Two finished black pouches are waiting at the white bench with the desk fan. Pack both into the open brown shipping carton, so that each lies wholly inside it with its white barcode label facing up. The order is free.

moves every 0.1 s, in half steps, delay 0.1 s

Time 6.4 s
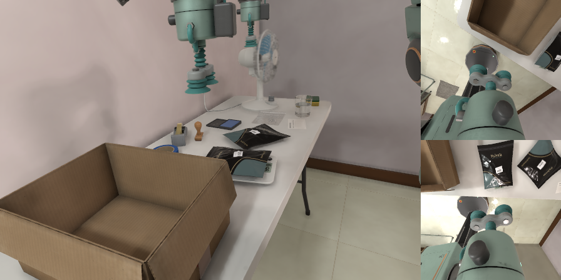C524 R525514434500600501523500597040e571436373 L495518337500600501523499597040e527447270

hold
R499508502 L501500498
R497520505 L498500496
R494542513 L497500493
R489568522 L495500489
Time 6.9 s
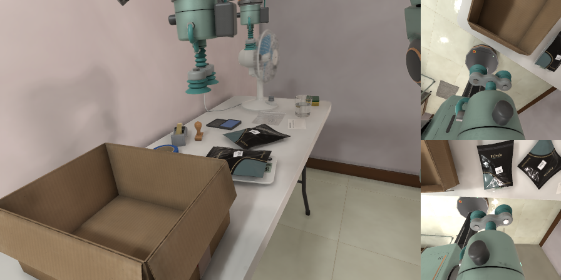C524 R525518435500600500523500597040e568437375 L495518336500600501523499597040e526447270

R486588527 L496500485
R484598530 L495500482
R485600528 L495500479
R486602527 L495500477
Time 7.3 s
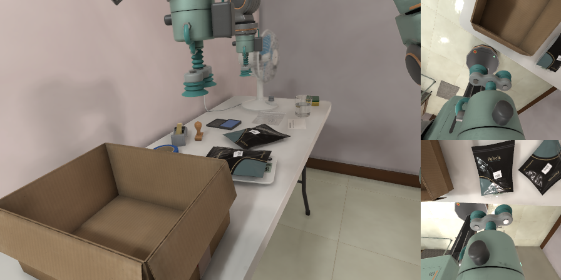C524 R522536441500600500523500597040e560442382 L494518333500600501523499597040e526446267

R486602527 L496500475
R488602528 L494500474
R489602526 L494500474
R488604524500500500500 L494500474
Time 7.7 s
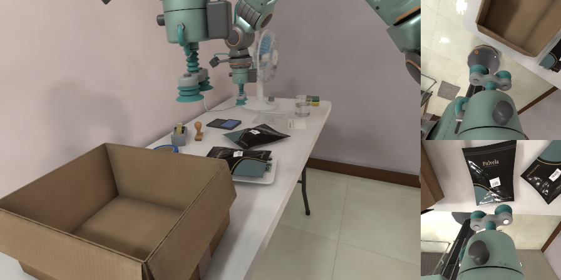C524 R519558447500600500523500597040e548453393 L493518328500600501523499597040e525445263

R487604522 L494498474
R489604519 L494498474
R492600519 L495500477
R494592515 L496500478
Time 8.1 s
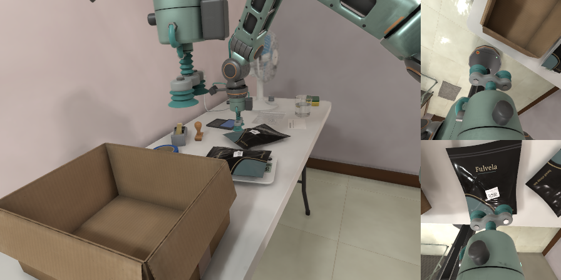C524 R516583452501600500523500597040e537471406 L491518322500600501523499597040e525444257

R495572511 L497500480
R497544505 L497500483
R500522503 L498500486
R500510500 L500498490
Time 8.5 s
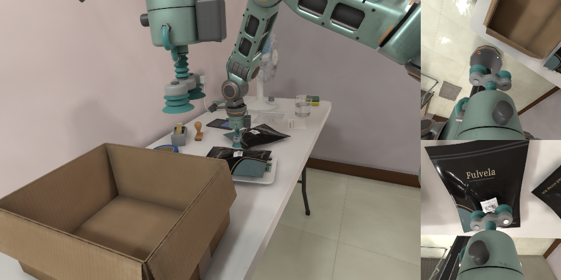C524 R515594454500600500523500597040e535479410 L491518319500600501523499597040e525444254

L499498494
R500502500
hold
hold
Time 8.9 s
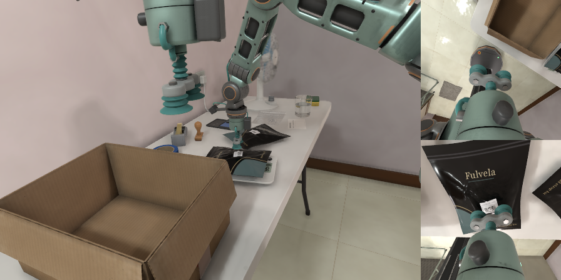C524 R515595454500600500523500597040e534481411 L490518318500600501523499597040e525444253

R498500499
R492504494
R485514490
R487532491
R490544493
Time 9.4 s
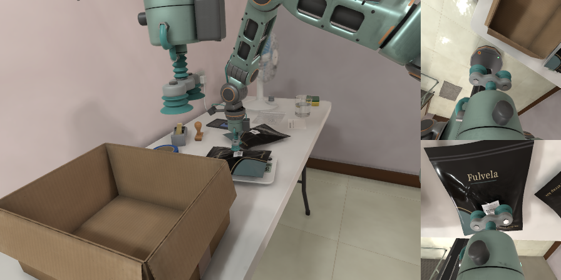C524 R513598452500600500523500597040e532484411 L491518318500600501523499597040e525444254

R494540498
R500530500
R501520498
R501514498
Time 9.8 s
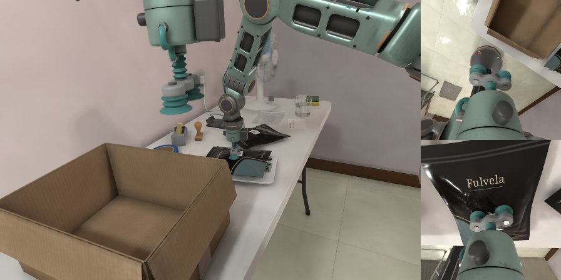C524 R512605452500600500523500597040e531488412 L490518318500600501523499597040e525444254

R500510500
R500508500
hold
hold
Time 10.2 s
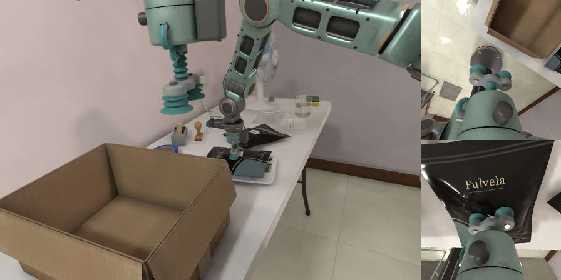C524 R512606452500600500523500597040e531490412 L491518318500600501523499597040e525444254

R500504500500500500460
hold
hold
hold
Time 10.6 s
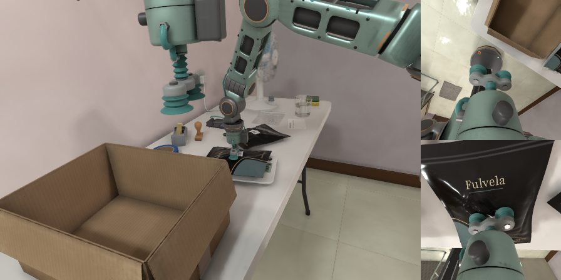C524 R512606452500600501523499597040e531490412 L491518318500600501523499597040e525444254

hold
hold
hold
hold
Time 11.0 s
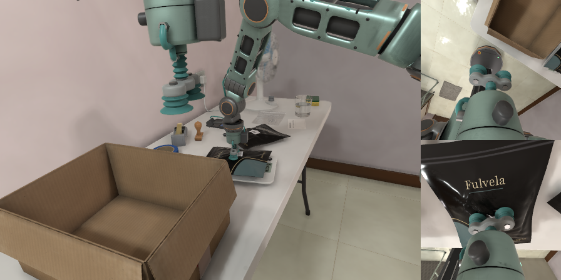C524 R512606452500600501523499597000e531490412 L491518318500600501523499597040e525444254

hold
R502502501
R502496501
R502484501
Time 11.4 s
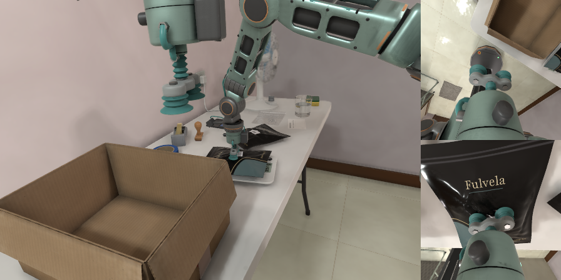C524 R512606452500600501523499597000e531489412 L491518318500600501523499597040e525444254

R500466500497502500500
R498436496
R494410491
R483398478500500500500
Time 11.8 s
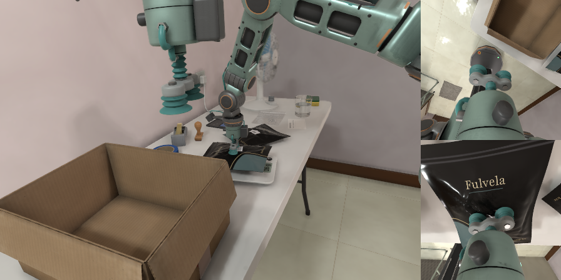C524 R511599452500600500524500597000e532484411 L490518318500600500523500597040e525444254

R471402465e512432448
R459414454
R455430449
R463450459
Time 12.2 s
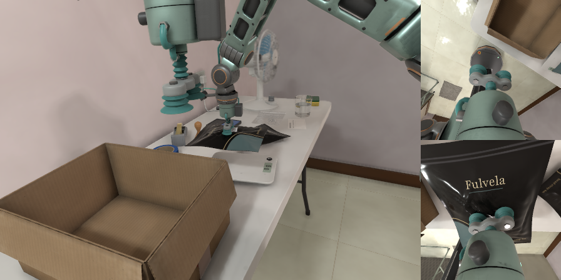C524 R506579445500600501523499597000e535469400 L491518318500600501523499597040e525444254

R477470474
R491486489
R497496498
hold
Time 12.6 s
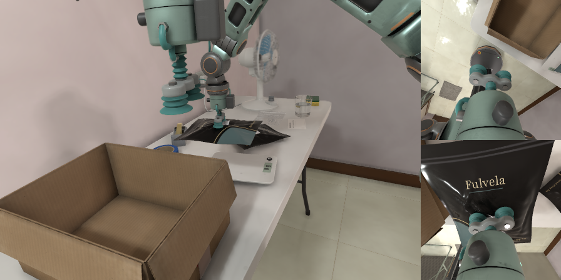C524 R501571438500600501524499597000e536464394 L491518318500600501523499597040e525444254

hold
R493494490
R480484476
R462472456
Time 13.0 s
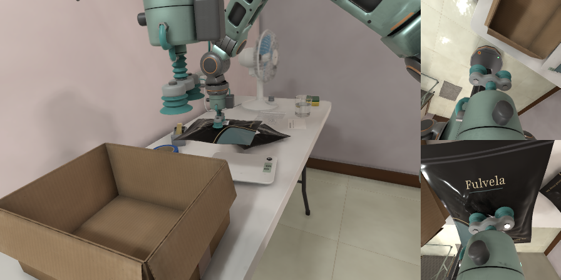C524 R500571438500600500524500597000e536464394 L490518318500600501523499597040e525444254

R449462440497502500500
R439456427
R433456421499504502500
R432458420
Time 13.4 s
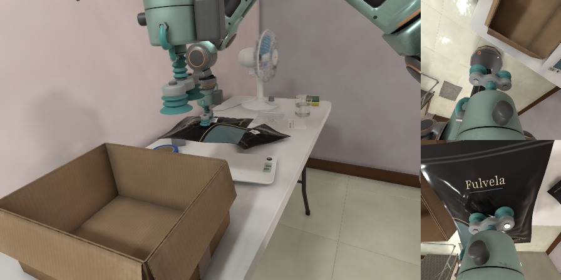C524 R488562423500600500524500597000e536460384 L490518318500600501523499597040e525444254

R430462419497504500500
R431468417497504500500
R430472416
R428478415499504502500
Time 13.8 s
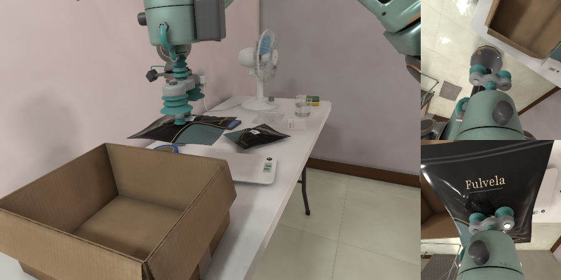C524 R473555406500600500527500596000e534460377 L491518318500600500523499597040e525444254

R428484415
R428494415499504502500
R428504415
R432524420499502502500
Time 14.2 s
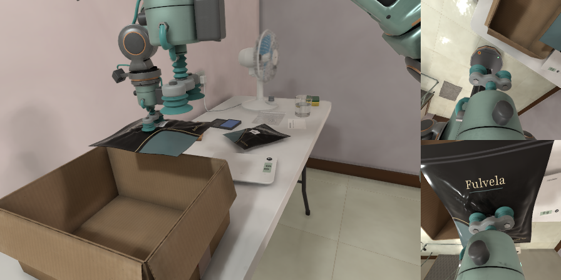C524 R458552387500600500529500596000e528467371 L491518318500600501523499597040e525444254

R439546427499502502500
R450572443
R464590457
R478604475
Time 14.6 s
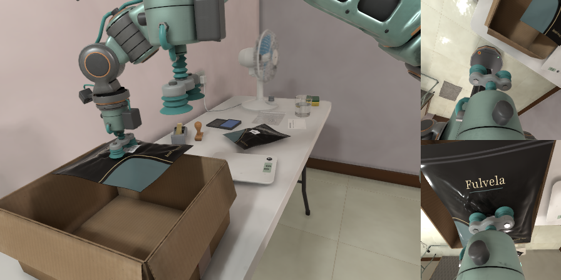C524 R447561373500600500530500595000e521478368 L490518318500600501523499597040e525444254

R491612489 L502500501
R500614497
R502614501
R502608501
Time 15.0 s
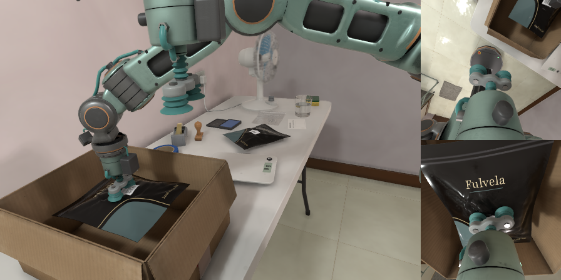C524 R443587369500600500530500595000e514499366 L491518318500600501523499597040e525444254

R502596501
R502570501
R502546501
R500528500
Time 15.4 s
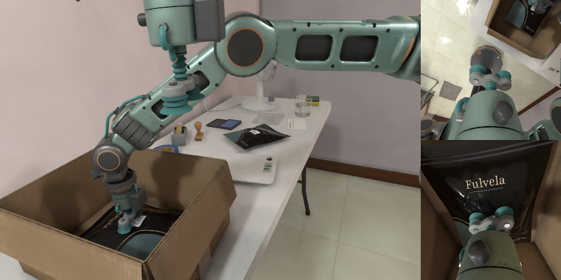C524 R443605370500600500530500595000e512511367 L490518318500600501523499597040e525444254

R500520500500500500530
hold
hold
hold
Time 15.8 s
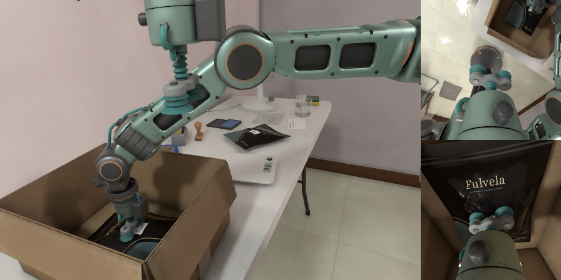C524 R443609370500600500530500595000e511514367 L491518318500600501523499597040e525444254

hold
hold
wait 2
R501492498
R500476500
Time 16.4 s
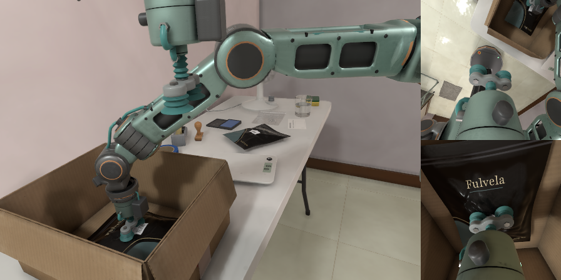C524 R443608370500600500530500595040e511513367 L491518318500600501523499597040e525444254

R500452500
R500426500
R500404500
R502392501
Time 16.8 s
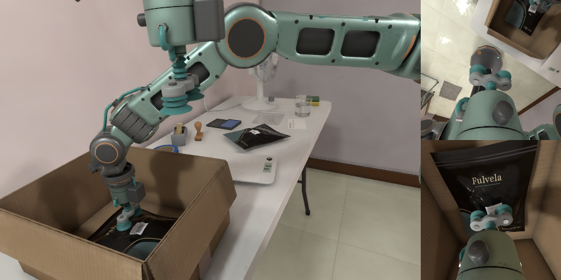C524 R443596370500600500530500595040e512505366 L490518318500600501523499597040e525444254

R502388501
R502390504
R508396516
R520406531
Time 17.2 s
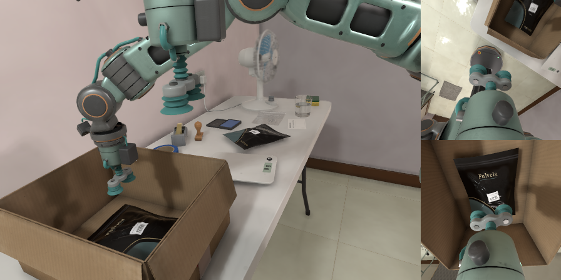C524 R444573370500600500530500595040e517488366 L491518318500600501523499597040e525444254

R537430555
R550454575
R558478588e530454526
R561496590500498500500
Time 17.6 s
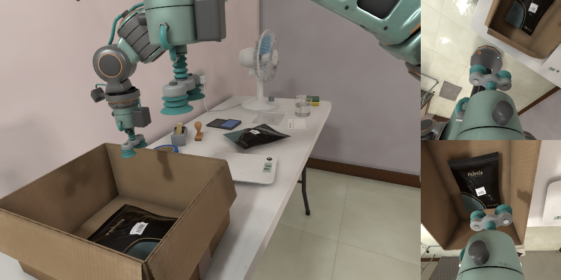C524 R452559383499600500530500595040e524474371 L491518318500600501523499597040e525444254

R561506590
R561508590
R563508591
R562506593
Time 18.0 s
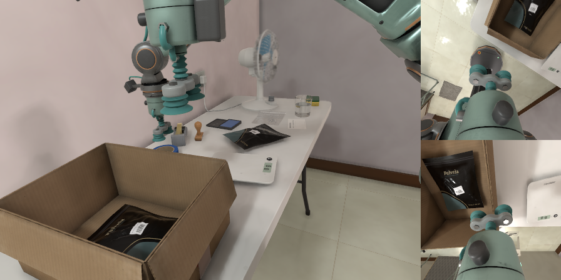C524 R466560403499600500529500596040e529467377 L490518318500600501523499597040e525444254

R562506593500498500500
R563508591
R563508591501498498500
R561508590
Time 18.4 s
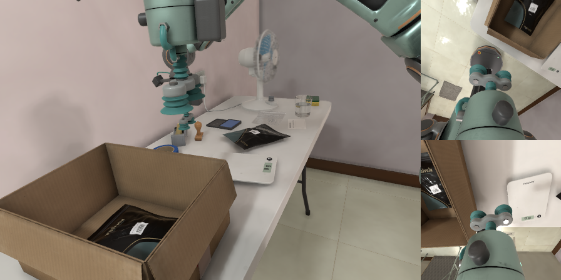C524 R479562423499600499528501596040e533464386 L491518318500600501523499597040e525444254

R561506590
R563508591500498500500
R562508593
R562510593
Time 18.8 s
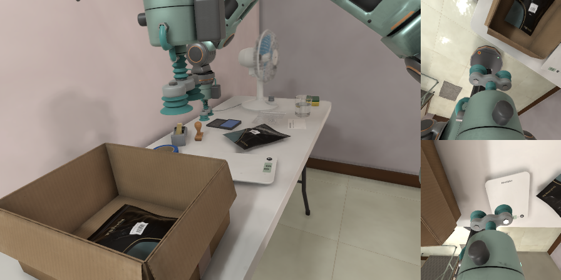C524 R492564443500600499527501596040e537465396 L491518318500600501523499597040e525444254

R561512590501498498500
R561516590
R561520590
R563524588502498501500
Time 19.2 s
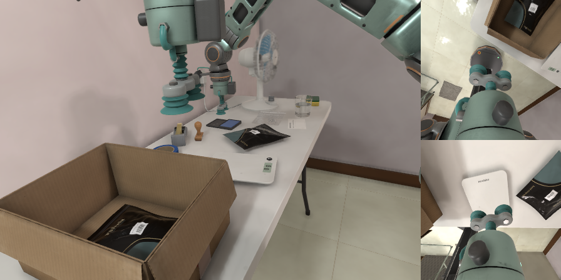C524 R507567465500600499526501596040e543470411 L491518318500600501523499597040e525444253

R561528587
R561532587
R559538586
R558542585501498498500
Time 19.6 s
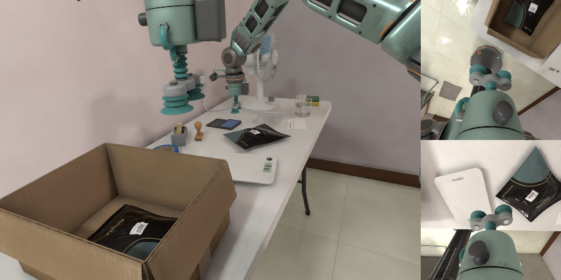C524 R518573482500600500525501597040e547475421 L491518318500600501523499597040e525444253

R556548581
R555554578
R553560574
R548566571502498501500
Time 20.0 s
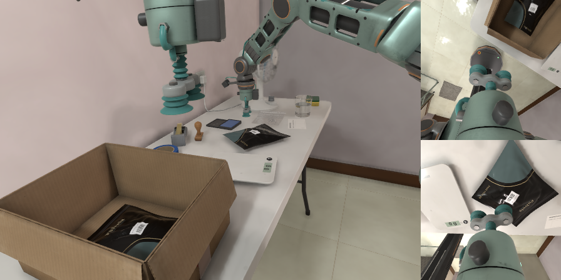C524 R531586501500600499524501597040e556493438 L491518318500600501523499597040e525444253

R544568563
R538566554
R526548536
R513528519
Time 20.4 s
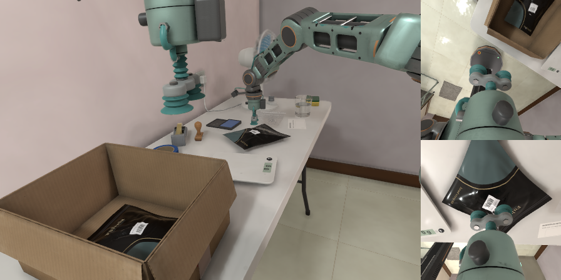C524 R539599513500600499524500597040e564511447 L491518318500600501523499597040e525444253

R504514508
R502506504
hold
hold
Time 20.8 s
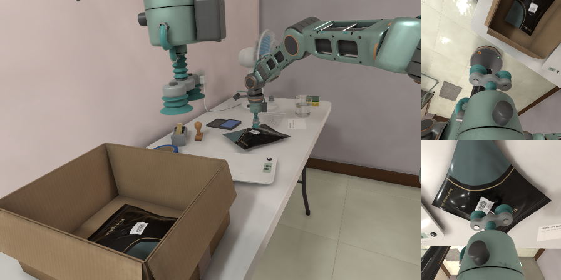C524 R540601514500600500524500597040e565514447 L491518318500600501523499597040e525444254

hold
R498508499
R498520499
R500532500
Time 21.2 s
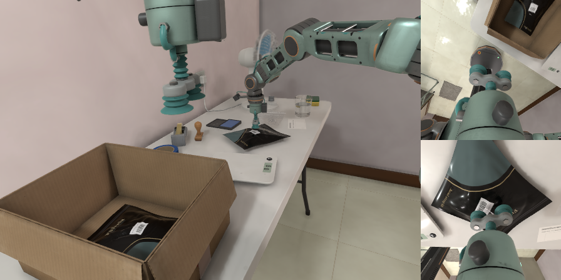C524 R540603514500600500524500597040e565514447 L491518318500600501523499597040e525444254

R499536502
R500532503
R499522502
R500516500
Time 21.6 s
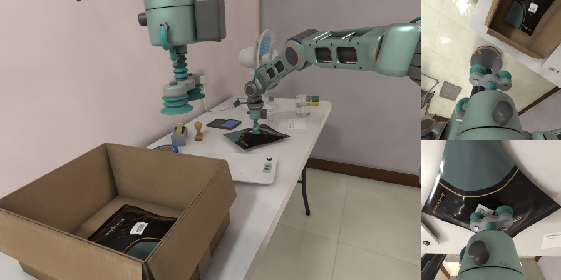C524 R540610515500600500524500597040e566521448 L491518318500600501523499597040e525444254

R501514498
R500512500
R500508500
hold
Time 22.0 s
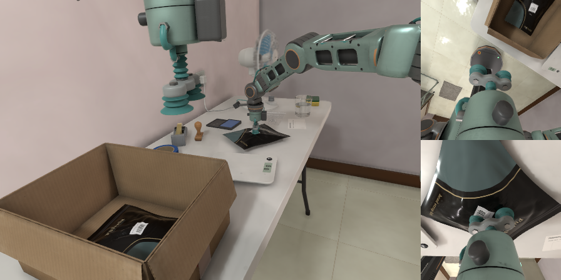C524 R540611514500600500524500597040e566524448 L491518317500600501523499597040e525444254

hold
R500506500500500500460
hold
hold
hold
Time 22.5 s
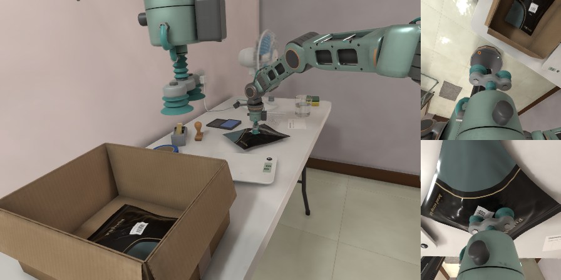C524 R540611514500600500524500597000e566524448 L491518318500600501523499597040e525444254

hold
hold
hold
hold
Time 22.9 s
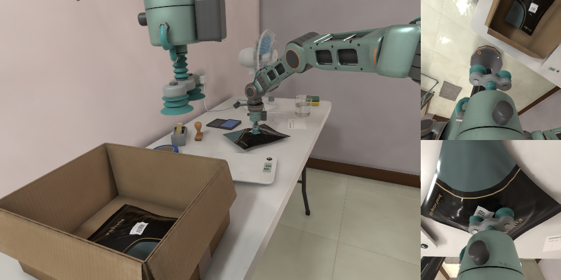C524 R540611514499600500524500597000e566524448 L491518317500600501523499597040e525444254

hold
R500502500
R500492500
R500478500
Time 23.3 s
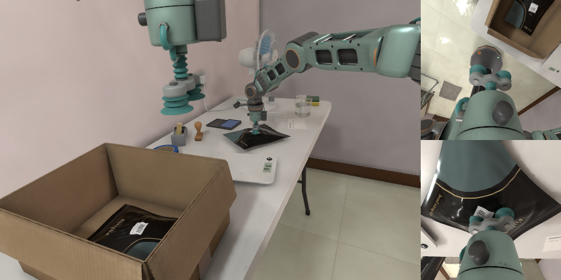C524 R540611514499600500524500597000e566523448 L491518318500600501523499597040e525444254

R498452499
R496422495
R487404484
R479400468
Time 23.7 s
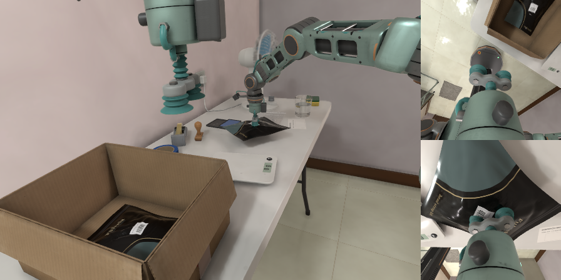C524 R539599514499600500524500597000e565514447 L491518318500600500523500597040e525444254

R469406454
R463418445
R465438449
R475460463
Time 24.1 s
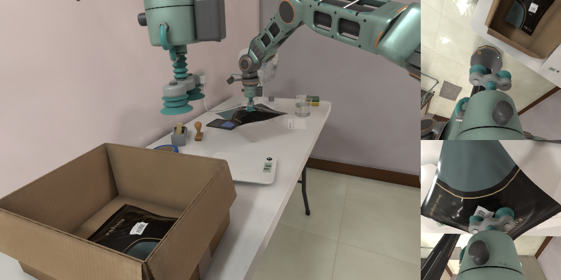C524 R533580504499600501524500597000e559492440 L491518318500600500523499597040e525444254

R485480480
R492492494
hold
hold
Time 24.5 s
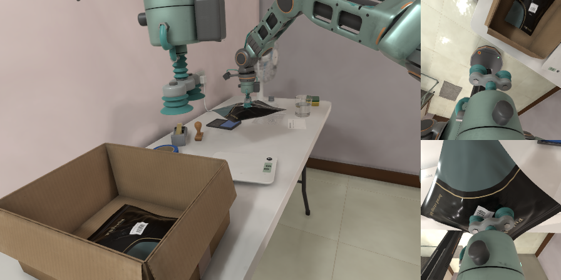C524 R530576500499600500524500597000e556486435 L491518318500600501523499597040e525444254

hold
R494496488
R484490474
R467480453501504498500
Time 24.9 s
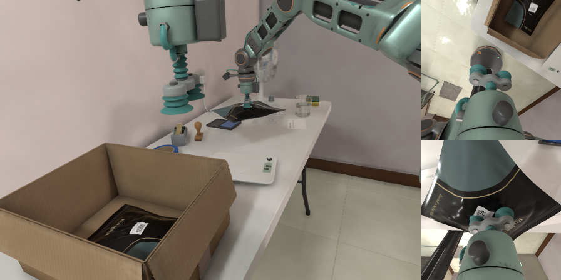C524 R529576498499600500524500597000e556485435 L491518318500600501523499597040e525444254

R454470433500508497500
R446464420500512497500
R442462415500514500500e466454437
R441462414500516500500
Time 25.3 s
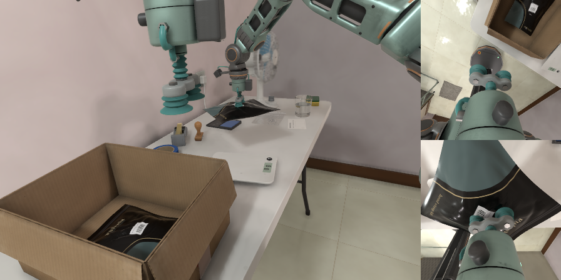C524 R519569483500600500530500595000e550476425 L490518318500600500523499597040e525444254

R443464414498516499500
R442466415498518499500
R441466414500518500500
R440466411500520500500
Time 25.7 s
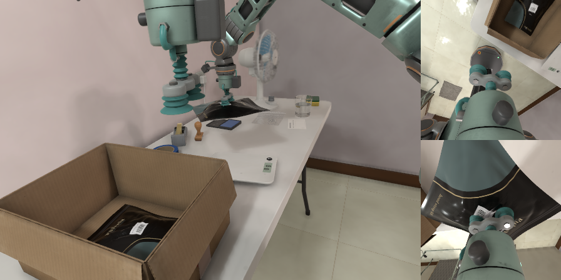C524 R507562465500600500543500590000e545467411 L491518318500600500523500597040e526444254

R440470411500520497500
R440474411500520497500
R440478411500522500500
R440480411500522500500
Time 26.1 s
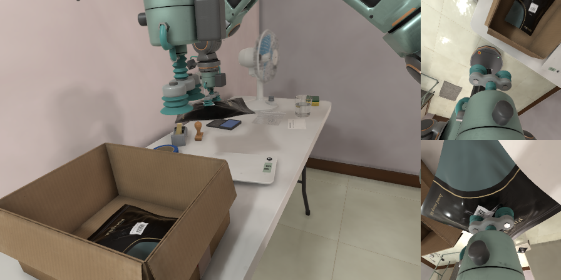C524 R494555445500600501556499583000e542461400 L491518318500600501523499597040e526444254

R439484410498522499500
R439486410500522500500
R440488408500520500500
R440492408500520500500
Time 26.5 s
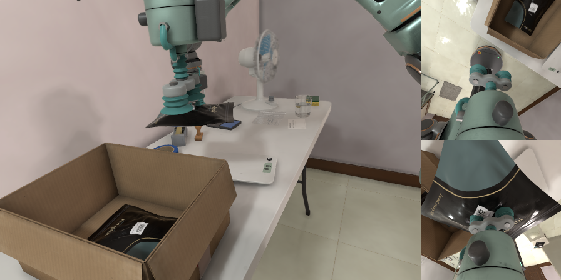C524 R481552426500600501569499572000e540459391 L491518318500600500523500597040e526444254

R440496408498520499500
R439498410498520499500
R439500410500518500500
R439500410500518500500
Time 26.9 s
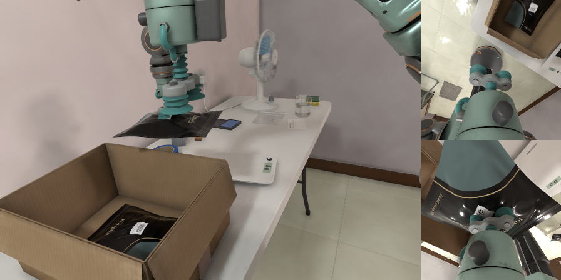C524 R467551403501600501580499560000e534462381 L491518318500600500523499597040e526444254

R440502408500516500500
R440510408500514500500
R440522411500514500500
R446540418500512500500
